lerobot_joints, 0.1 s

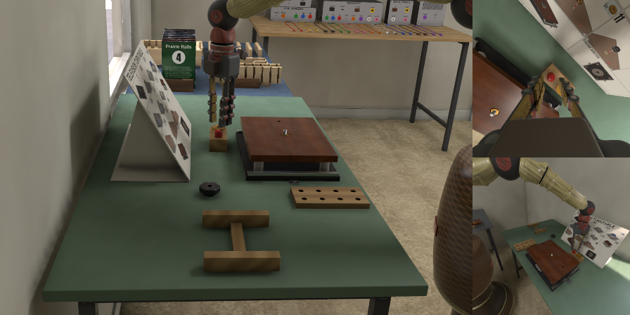R joints 10 49 12 57 0 61 -75, 797 -133 97, 1 0 -100, 91 -42 1, 33. Torso joints 184. Base. Camera 381 1252 577, 23 -89 -38, -96 -27 4
{"j1.pos": 10.0, "j2.pos": 48.9, "j3.pos": 11.8, "j4.pos": 57.0, "j5.pos": 0.3, "j6.pos": 61.4, "j7.pos": -75.5, "grip.pos": 25, "t1.pos": 183.8, "forward.pos": 0.0, "left.pos": 0.0, "turn_left.pos": 0.0}

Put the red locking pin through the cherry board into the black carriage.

{"j1.pos": 10.0, "j2.pos": 49.0, "j3.pos": 12.0, "j4.pos": 57.0, "j5.pos": 0.3, "j6.pos": 61.1, "j7.pos": -75.5, "grip.pos": 25, "t1.pos": 183.8, "forward.pos": -0.1, "left.pos": 0.0, "turn_left.pos": 0.0}
